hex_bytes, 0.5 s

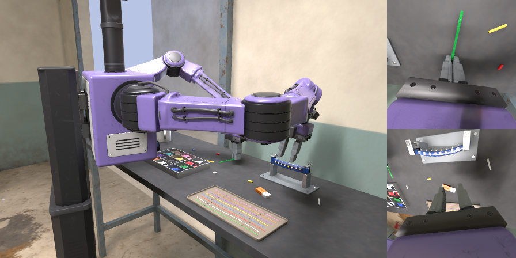R 305 298 846, -11 98 17, 71 19 -67, 30. L 186 402 1126, 2 100 -6, -52 6 85, 6. Base. Camera 434, 0 24 97, 100 0 0

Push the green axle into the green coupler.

796B5274662478B6D9ADD7E98198BC78E7EC7E7FFA800800800
